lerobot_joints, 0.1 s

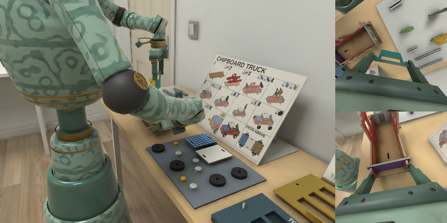R joints 22 34 -56 81 113 -63 107, 328 -86 38, -13 78 -62, 99 16 0, 91. L joints 59 42 -81 113 96 -107 73, 371 170 173, 0 2 -100, 52 85 2, 91. Torso joints 464. Base. Camera 79 -873 450, 28 88 -39, 95 -31 0
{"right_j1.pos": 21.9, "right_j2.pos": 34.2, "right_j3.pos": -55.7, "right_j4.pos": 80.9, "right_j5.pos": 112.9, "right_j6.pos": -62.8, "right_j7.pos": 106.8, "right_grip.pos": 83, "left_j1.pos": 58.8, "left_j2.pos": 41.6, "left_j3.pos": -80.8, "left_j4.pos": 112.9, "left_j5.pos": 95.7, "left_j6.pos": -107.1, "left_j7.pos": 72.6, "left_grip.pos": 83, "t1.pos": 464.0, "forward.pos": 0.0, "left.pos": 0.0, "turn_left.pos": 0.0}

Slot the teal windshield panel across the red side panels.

{"right_j1.pos": 21.8, "right_j2.pos": 34.2, "right_j3.pos": -55.4, "right_j4.pos": 80.7, "right_j5.pos": 113.7, "right_j6.pos": -63.0, "right_j7.pos": 106.2, "right_grip.pos": 74, "left_j1.pos": 62.7, "left_j2.pos": 35.0, "left_j3.pos": -83.9, "left_j4.pos": 116.5, "left_j5.pos": 100.7, "left_j6.pos": -113.2, "left_j7.pos": 67.4, "left_grip.pos": 74, "t1.pos": 464.1, "forward.pos": 0.0, "left.pos": 0.1, "turn_left.pos": 0.0}
